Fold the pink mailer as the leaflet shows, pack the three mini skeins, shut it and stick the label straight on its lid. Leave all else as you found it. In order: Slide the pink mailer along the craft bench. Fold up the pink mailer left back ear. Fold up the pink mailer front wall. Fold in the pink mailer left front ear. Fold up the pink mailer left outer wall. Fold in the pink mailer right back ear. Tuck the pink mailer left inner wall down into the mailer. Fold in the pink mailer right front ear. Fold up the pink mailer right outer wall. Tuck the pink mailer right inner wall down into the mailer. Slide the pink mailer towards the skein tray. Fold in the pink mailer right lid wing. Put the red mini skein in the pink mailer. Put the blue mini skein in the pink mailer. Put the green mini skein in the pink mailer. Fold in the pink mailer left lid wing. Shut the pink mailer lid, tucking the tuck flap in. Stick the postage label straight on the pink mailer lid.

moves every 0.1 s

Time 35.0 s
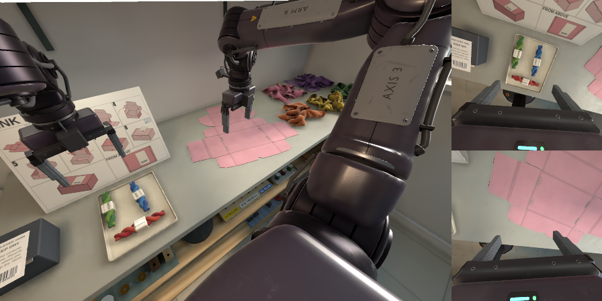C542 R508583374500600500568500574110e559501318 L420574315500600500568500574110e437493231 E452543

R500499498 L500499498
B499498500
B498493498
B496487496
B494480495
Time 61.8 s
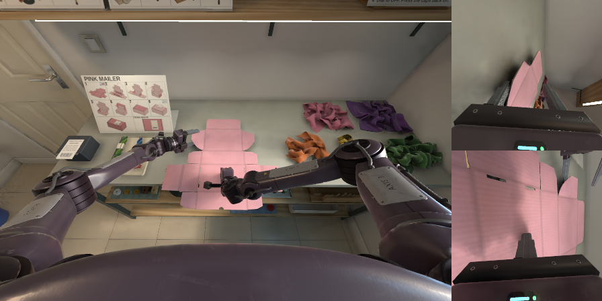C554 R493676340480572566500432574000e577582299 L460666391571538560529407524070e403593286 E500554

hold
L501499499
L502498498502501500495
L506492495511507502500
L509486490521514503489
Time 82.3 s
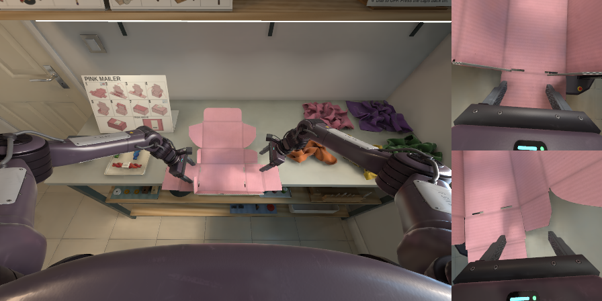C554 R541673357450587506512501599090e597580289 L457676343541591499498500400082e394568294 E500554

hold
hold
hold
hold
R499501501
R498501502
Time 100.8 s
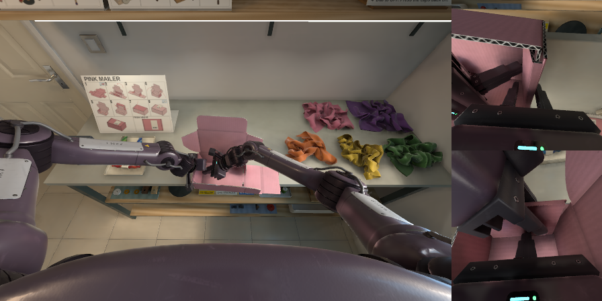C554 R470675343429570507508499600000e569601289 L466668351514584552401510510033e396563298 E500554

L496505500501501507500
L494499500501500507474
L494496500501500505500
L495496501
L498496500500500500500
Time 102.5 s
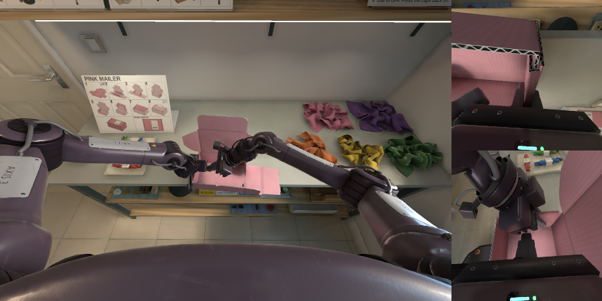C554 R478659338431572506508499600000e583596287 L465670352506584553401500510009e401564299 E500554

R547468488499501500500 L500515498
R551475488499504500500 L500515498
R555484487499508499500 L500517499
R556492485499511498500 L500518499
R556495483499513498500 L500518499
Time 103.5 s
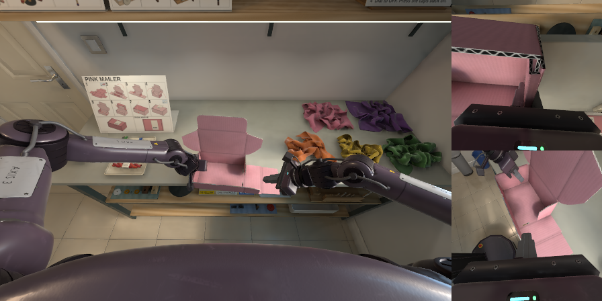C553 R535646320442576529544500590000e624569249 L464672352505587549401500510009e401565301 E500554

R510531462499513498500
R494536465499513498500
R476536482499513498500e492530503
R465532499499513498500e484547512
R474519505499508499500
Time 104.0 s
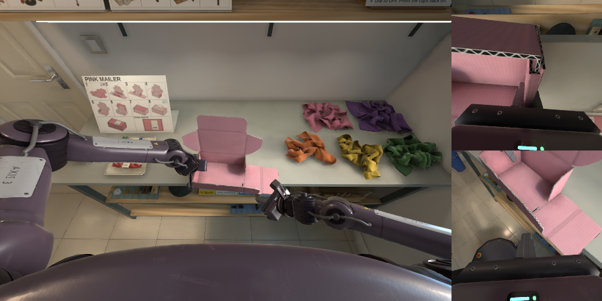C554 R527665307454579541566500575000e622576246 L464672352505587549401500510009e401565301 E500554

hold
hold
hold
hold
R499500501
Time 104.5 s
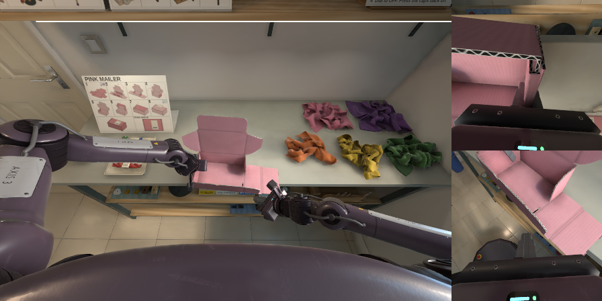C554 R527666307454579541567500574000e621579247 L464672352505587549401500510009e401565301 E500554

hold
hold
R496500507500501500500 L499512500505500499490
R494500515 L498509500
R501499523499497498500 L498508500
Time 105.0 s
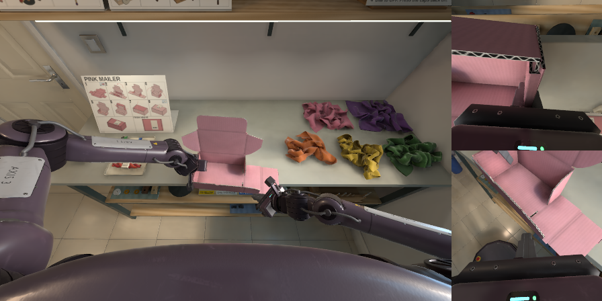C554 R526666311454579541567500574000e620581248 L464672351505587549401500510009e401565300 E500554

R508497527497493496500
R504497528496489494500
R497497528495486493500
R489497526495485493500
R482497524496484493500
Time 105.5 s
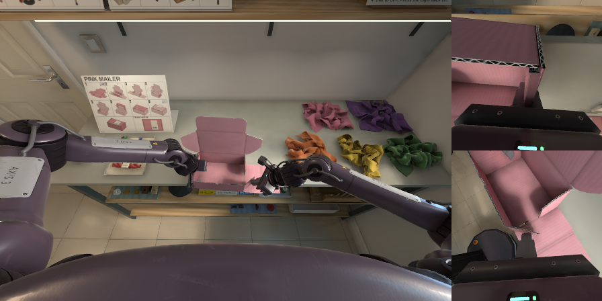C554 R525665326456587523547500588000e613586261 L464672351504587549400500509009e401565300 E500554

R477498519497484492500
R474498513497484492500
R469499505498485492500
R465500498499486493500
R466502487499487494500
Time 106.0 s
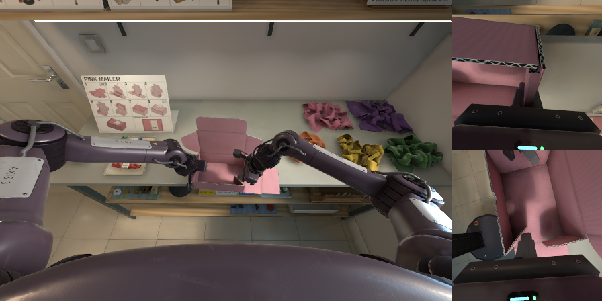C554 R510664329464593508520500598000e597591280 L464672351505587549400500510009e401565300 E500554

R471502480499488496500
R483501486500493498500
R496501496500499500500
R511500509500505502500
R522499518500510503500
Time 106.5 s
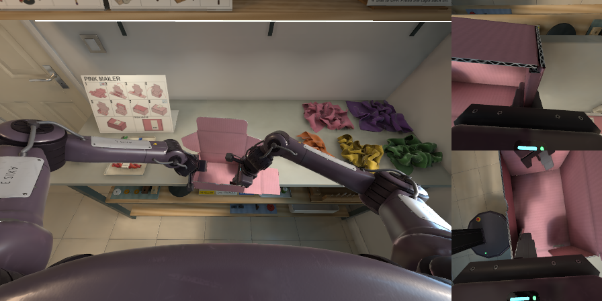C554 R508665328465593506517500598000e593592283 L465672351505587549401500510009e401565300 E500554

R529498515501512504500
R531499507502512506500
R528500498502512507500
R523500491503511505510
R518498481508505500500
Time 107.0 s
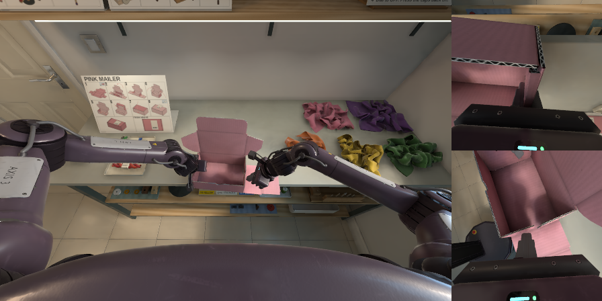C554 R522664328459589519538497593000e606589270 L464672351505587549401500510009e400565300 E500554

R515497471513499494532e526484472
R514498466515497492500
R512501465515496492540
R508508465515496492540
R504513467515496492540
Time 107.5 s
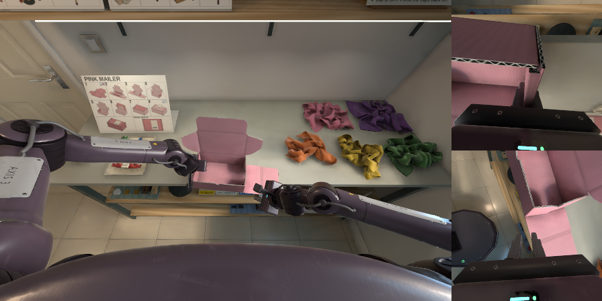C554 R529666309470586542529467590026e618581253 L464672351505587549401500510009e401565300 E500554

R502517471514496492540e502508471
R502521475513497493540e495520470
R503528482514497493534e488528475
R504536491516497492500
R503541499516496491500
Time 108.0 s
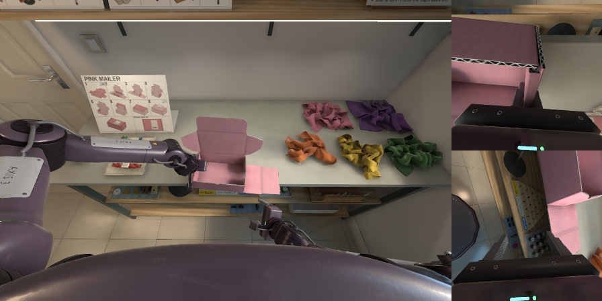C554 R531681299479576561516441579082e614592240 L464671351505587549401500510009e401565300 E500554

R502543506516496491500
R501532508513497493500
R500514504
hold
hold
hold
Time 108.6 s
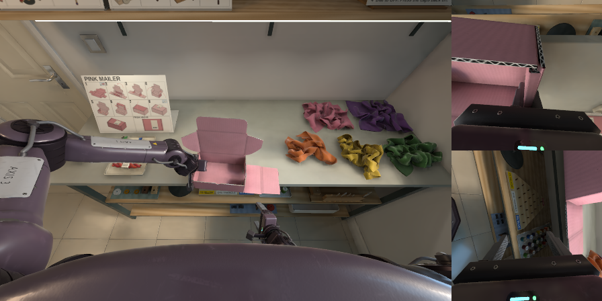C554 R532692301482569571508430570082e606603239 L464672351505587549401500510009e401565300 E500554

R501503513
R502506524
R501503527
R501496523500499501500
R501485513501498502500
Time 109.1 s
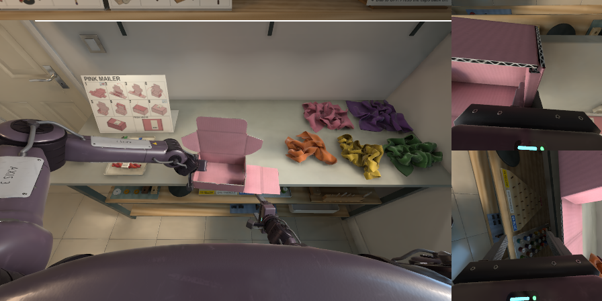C554 R533693311482568571508429570082e605602242 L464672351505587549401500510009e401565300 E500554

R499476504500497503500
R496468504499495506500
R492463508498494510500
R485462511494495513500
R479462512491498514500
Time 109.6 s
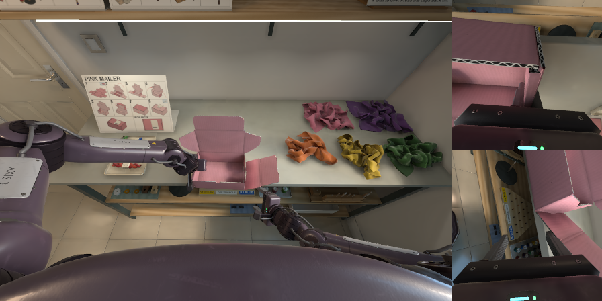C554 R531678314468568566511433573081e615591244 L464672352506587549400502507009e400565300 E500554

R475461513489502513500e506486515
R473462512487506510500
R474467520489506502500 L501508497506505503500
R478479522491504494500
R483488518493499487500
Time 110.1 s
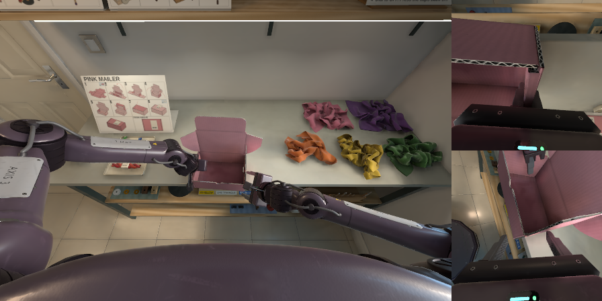C554 R518660322463575554524451584082e612590254 L464671352505587550400500510009e400565300 E500554

R484495508494493483500
R487500503495489482500
R488501501496488482500
R491504500496487482500
R493506500496486483507
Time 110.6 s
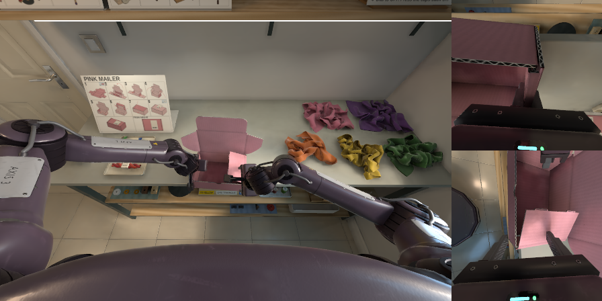C554 R513658326482588544498455589082e597600270 L464671351505587549400500509009e401565300 E500554

R498506499496485484500
R502505498498484485518
R506504498499482487500
R508504498499481489522
R509503501500481490500
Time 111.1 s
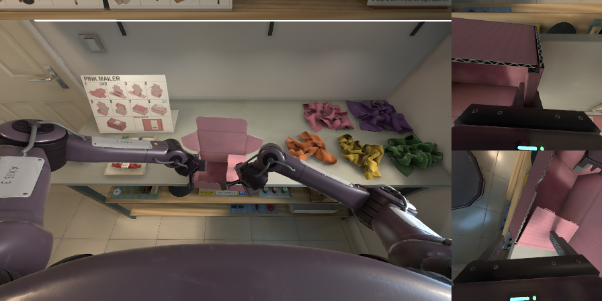C554 R515660325495593537456464583103e590600277 L465671351505587550400500509009e401565300 E500554

R508502504502481490497
R507501507502482490500
R505500509503482491489
R503499511504481491500
R501499512504481492477
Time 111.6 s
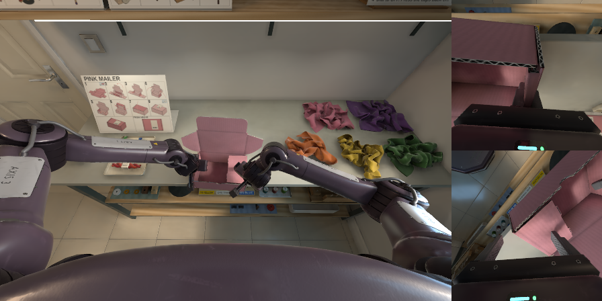C554 R518660330497591541424471559095e593595280 L465671351505587550400500510009e401565300 E500554

R498499512503481493500
R496500513503480493484
R493499515503480494500
R492501515504481493485e498489511
R492506517505484490500
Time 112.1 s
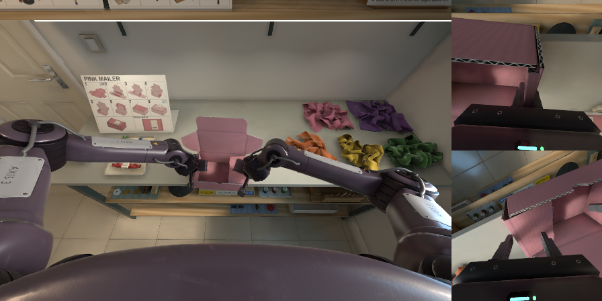C554 R516660338492589545405479524053e595589284 L465671351505587549400500509009e401565300 E500554

R494510519506488487488
R497514517507494486500
R501515513506498488485
R505516508503500492500
R504515504
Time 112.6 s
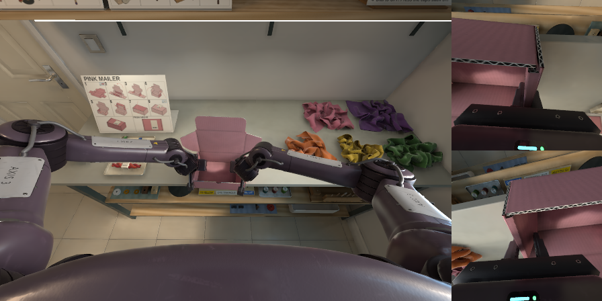C554 R517666345505585552401499511027e587589290 L464671352504587549400500507009e401565300 E500554

R506510502
R507503500501500500474
R508499500
R508499500500501498500
R503499500
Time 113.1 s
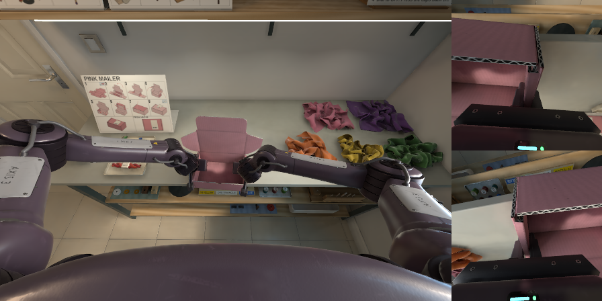C554 R519668345504585553401499510010e590588289 L464671351504587549400500509009e401565300 E500554

R500498501
R499498501
hold
hold
hold
hold
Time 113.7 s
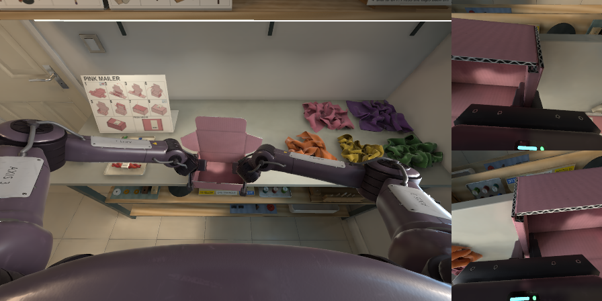C554 R519667345506585553400500510009e589588289 L464671351505587549400500509009e401565300 E500554

R500502501500502500508
R500506501
R500508500
R500511500499502500508
R500513500499502500508
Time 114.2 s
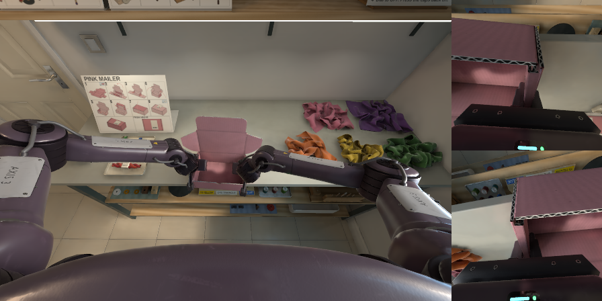C554 R519670346505585553401500510010e589588290 L464672352504587549400500509009e401565300 E500554

R500513500
R500513499
R500514500
R500516500
R500517501
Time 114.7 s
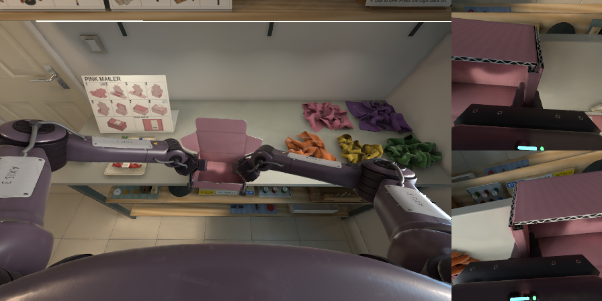C553 R519672346505587550401500511010e588589291 L464671353504587550400500509009e401565301 E500554

hold
R500516502
hold
hold
R500511501505501499490 L500507499
R500507501 L500504500
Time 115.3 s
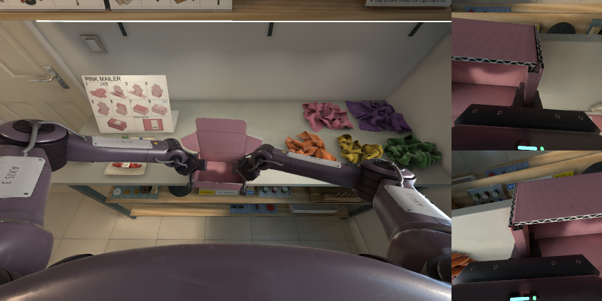C553 R519672346505587549401499511010e588589290 L464671353504587550400500509009e401565301 E500554

R500502501 L500501500
R499498501 L500498500
R499493501 L500494500
R500490501 L500490499
R500491499
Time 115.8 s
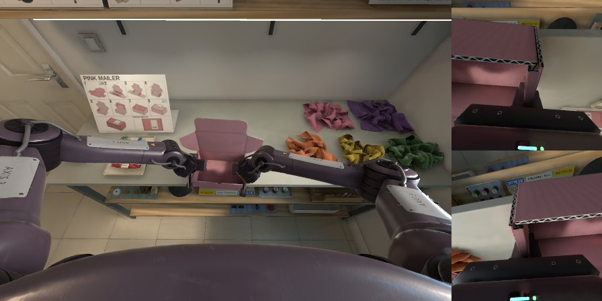C554 R519669344505585552401500511009e590588288 L464668351505585553400500510009e400564298 E500554

L501496496
R501499498501501500500 Le503497502
L501500498
hold
B500501500
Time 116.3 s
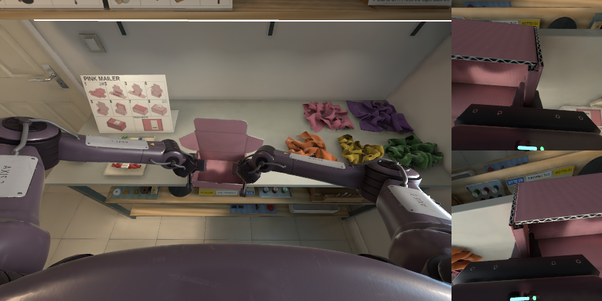C554 R519669344505585552401500511009e590588288 L464668351505584553400500510009e400563298 E500554

B504507500
B511517500
R498500501 B519529500
B526539501
B530546501
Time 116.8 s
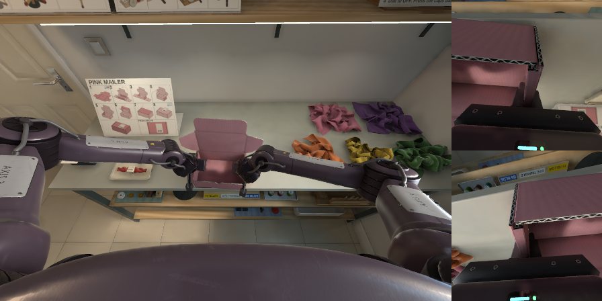C554 R518669345505585553401499511009e585588292 L463668352505584553400499510009e395563302 E500554

B532549501
B531549500
B528545500
B524537500
B518528501
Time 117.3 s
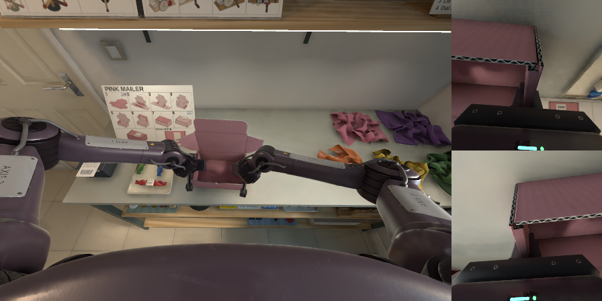C554 R520669344506585552401500511009e591588287 L465668351506585553400500510009e401563298 E500554

B511517501
hold
hold
R503504498500500500500 L503504498500500500500 B500500500
R501510499500500500521 L500510499500500500500
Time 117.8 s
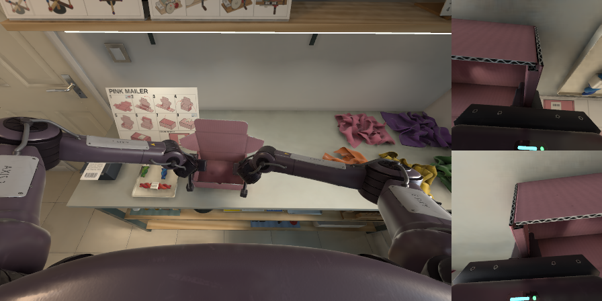C554 R520669344505585553401500511009e590588288 L465668351505584553400500510009e400563298 E500554

R497509501 L495512501
R497500502 L497501501
R498500501
hold
R501500498501500500479 L501499500
